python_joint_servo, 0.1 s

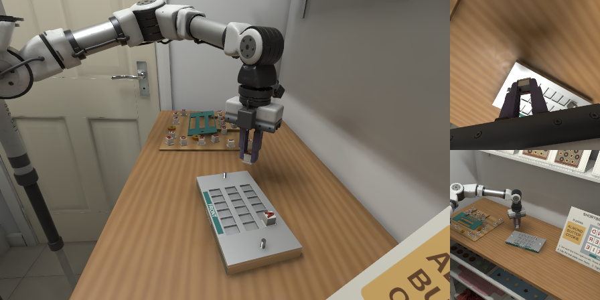R joints -22 110 99 89 70 82 -109, 757 -215 86, 1 0 -100, 71 -70 0, 17. Torso joints 628. Base. Camera 571 -640 329, 26 85 -45, 96 -26 5
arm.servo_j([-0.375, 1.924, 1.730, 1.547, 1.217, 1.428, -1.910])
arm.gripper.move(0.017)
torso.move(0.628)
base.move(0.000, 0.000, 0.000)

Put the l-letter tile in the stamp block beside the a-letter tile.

arm.servo_j([-0.204, 1.939, 1.795, 1.443, 1.179, 1.413, -2.368])
arm.gripper.move(0.000)
